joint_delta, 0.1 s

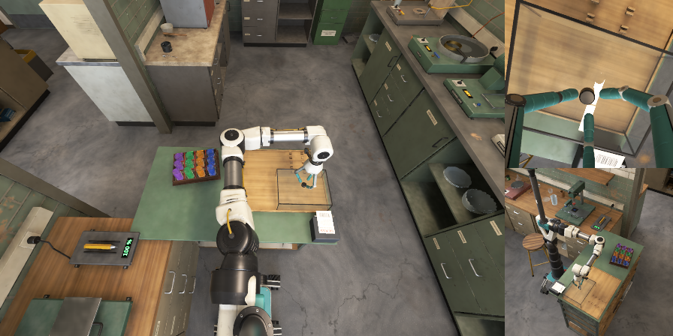R joints 76 77 104 99 -87 -90 16, -286 -582 141, 0 0 -100, -98 20 0, 35, tips 0 -24 200, 20 12 200, -21 12 200. Torso joints 468. Base. Head -88 58. Camera -26 -82 1079, 2 -52 -85, -100 -3 0

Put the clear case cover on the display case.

R500496499503501500501501t500500500i500500500m500500500 B500500500 E500500
